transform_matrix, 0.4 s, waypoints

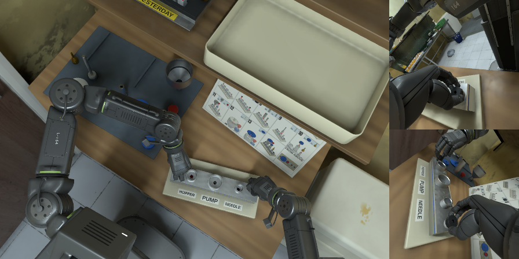R 492 -212 90, 0 -1 -100, 28 96 -1, 17, tips 6 27 103, 21 55 105, 5 57 105, -8 34 48, -18 34 44. L 389 40 90, 0 0 -100, 51 86 0, 16, tips 16 -25 104, 22 -53 105, 6 -55 105, -9 -36 47, -18 -35 43. Base. Camera 182 -125 1251, 29 17 -94, 60 -80 5
right matrix: -0.959 0.282 -0.003 0.492 0.282 0.959 -0.006 -0.212 0.002 -0.006 -1.000 0.090; gripper: 0.017; thumb: 0.006 0.027 0.103; index: 0.021 0.055 0.105; middle: 0.005 0.057 0.105; ring: -0.008 0.034 0.048; little: -0.018 0.034 0.044
left matrix: -0.857 0.515 0.002 0.389 0.515 0.857 -0.003 0.040 -0.004 -0.002 -1.000 0.090; gripper: 0.016; thumb: 0.016 -0.025 0.104; index: 0.022 -0.053 0.105; middle: 0.006 -0.055 0.105; ring: -0.009 -0.036 0.047; little: -0.018 -0.035 0.043
base: 0.000 0.000 0.000

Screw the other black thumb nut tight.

right matrix: -0.889 0.458 0.003 0.494 0.458 0.889 0.007 -0.212 0.000 0.007 -1.000 0.091; gripper: 0.001; thumb: 0.019 0.056 0.089; index: 0.018 0.040 0.100; middle: 0.005 0.041 0.098; ring: -0.008 0.035 0.048; little: -0.018 0.034 0.043
left matrix: -0.858 0.513 0.004 0.390 0.513 0.858 0.003 0.039 -0.002 0.004 -1.000 0.090; gripper: 0.002; thumb: 0.006 -0.056 0.088; index: 0.019 -0.042 0.101; middle: 0.005 -0.040 0.098; ring: -0.009 -0.036 0.046
